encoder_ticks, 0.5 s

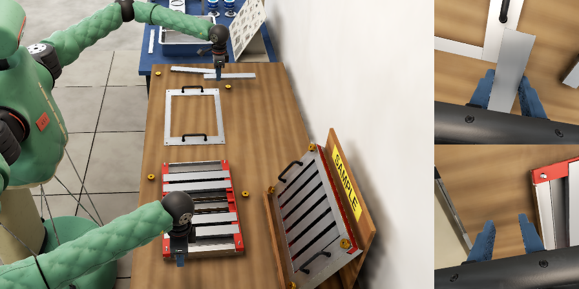R joints 101 78 -97 112 93 -92 30, 661 -516 107, 0 0 -100, -7 100 0, 35. L joints 94 66 -94 99 -89 90 -144, 770 490 76, 0 0 -100, -8 100 0, 35. Torso joints 574. Base. Camera 747 -1233 1154, 1 75 -66, 100 0 2
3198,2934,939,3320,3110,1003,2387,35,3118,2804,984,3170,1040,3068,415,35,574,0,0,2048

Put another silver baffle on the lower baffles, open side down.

3214,2934,924,3320,3113,1004,2387,35,3127,2739,992,3261,1054,3077,570,25,572,0,0,2048
